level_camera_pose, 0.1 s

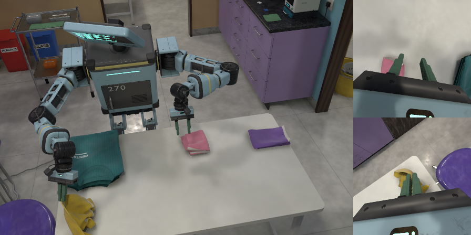R -533 1168 865, -13 83 -54, -97 -1 22, 4. L -19 1145 1222, 5 94 -34, -99 0 -13, 44. Base. Camera 2172, -3 65 76, 100 5 0
R367792466487583446403499522004 L495786556505594466401500487044 B500500500

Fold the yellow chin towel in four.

R369784467488582444402499519000
